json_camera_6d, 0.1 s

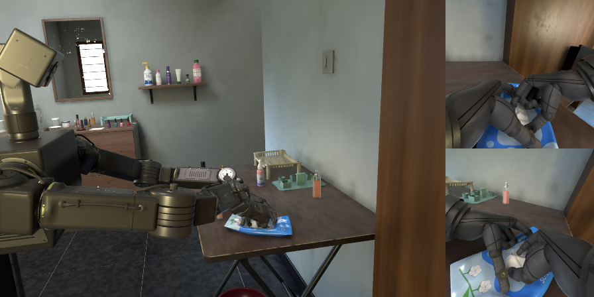R 107 238 1081, -4 72 69, 98 -9 16, 15, tips 12 20 104, 13 58 105, 5 36 63, -9 34 56, -18 33 50. L 113 233 1072, 0 79 -62, -99 9 12, 81, tips 13 11 103, 20 -89 104, 5 -89 105, -8 -33 55, -18 -33 50. Base. Camera 1252, -6 -97 -22
{"right": {"position": [0.107, 0.238, 1.081], "rotation": [-0.178, -0.689, 0.703, 0.983, -0.093, 0.158], "gripper": 0.015, "thumb": [0.012, 0.020, 0.104], "index": [0.013, 0.058, 0.105], "middle": [0.005, 0.036, 0.063], "ring": [-0.009, 0.034, 0.056], "little": [-0.018, 0.033, 0.050]}, "left": {"position": [0.113, 0.233, 1.072], "rotation": [-0.152, -0.611, -0.777, -0.988, 0.092, 0.121], "gripper": 0.081, "thumb": [0.013, 0.011, 0.103], "index": [0.020, -0.089, 0.104], "middle": [0.005, -0.089, 0.105], "ring": [-0.008, -0.033, 0.055], "little": [-0.018, -0.033, 0.050]}, "base": [0.000, 0.000, 0.000]}

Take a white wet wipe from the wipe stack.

{"right": {"position": [0.107, 0.242, 1.084], "rotation": [-0.177, -0.689, 0.703, 0.983, -0.094, 0.155], "gripper": 0.015, "thumb": [0.012, 0.020, 0.104], "index": [0.013, 0.059, 0.105], "middle": [0.005, 0.036, 0.063], "ring": [-0.009, 0.034, 0.056], "little": [-0.017, 0.033, 0.050]}, "left": {"position": [0.113, 0.236, 1.069], "rotation": [-0.152, -0.611, -0.777, -0.988, 0.092, 0.121], "gripper": 0.081, "thumb": [0.013, 0.010, 0.103], "index": [0.020, -0.089, 0.104], "middle": [0.005, -0.089, 0.105], "ring": [-0.008, -0.033, 0.056], "little": [-0.018, -0.033, 0.050]}, "base": [0.000, 0.000, 0.000]}
